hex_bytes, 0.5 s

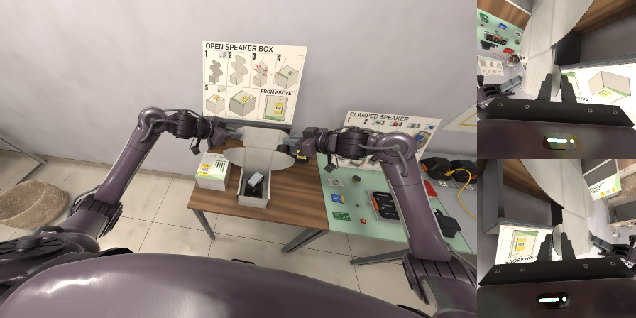R 182 420 415, -57 54 62, -74 -1 -68, 15. L -6 420 447, 74 53 40, -48 1 88, 15. Base. Head 10 52. Camera 745, 0 79 61, 100 0 0

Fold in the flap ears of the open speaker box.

7FA82D7FA9877F38EBDD18037D17F567F7F671AE2A800800800800800
